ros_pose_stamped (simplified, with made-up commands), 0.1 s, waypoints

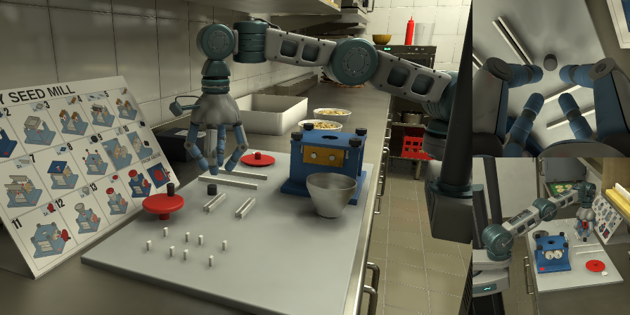R -155 642 935, 1 0 -100, 97 26 0, 36, tips 0 -27 157, 27 0 157, 0 27 157, -27 0 158. Base. Camera -873 294 1199, 88 37 -30, 39 -92 1
pose: {position: {x: -0.1545, y: 0.6424, z: 0.9345}, orientation: {x: 0.608, y: 0.794, z: 0.000, w: 0.003}}
gripper: {position: 0.0357}
thumb: {thumb_x: 0.0000, thumb_y: -0.0274, thumb_z: 0.1574}
index: {index_x: 0.0271, index_y: 0.0000, index_z: 0.1575}
middle: {middle_x: 0.0000, middle_y: 0.0273, middle_z: 0.1575}
ring: {ring_x: -0.0273, ring_y: 0.0000, ring_z: 0.1575}
base: {forward: 0.0000, left: 0.0000, turn_left: 0.000}

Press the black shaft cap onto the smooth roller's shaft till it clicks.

pose: {position: {x: -0.1542, y: 0.6421, z: 0.9351}, orientation: {x: 0.604, y: 0.797, z: 0.000, w: -0.002}}
gripper: {position: 0.0360}
thumb: {thumb_x: 0.0000, thumb_y: -0.0274, thumb_z: 0.1573}
index: {index_x: 0.0274, index_y: 0.0000, index_z: 0.1576}
middle: {middle_x: 0.0000, middle_y: 0.0276, middle_z: 0.1578}
ring: {ring_x: -0.0277, ring_y: 0.0000, ring_z: 0.1576}
base: {forward: -0.0074, left: 0.0000, turn_left: -0.001}
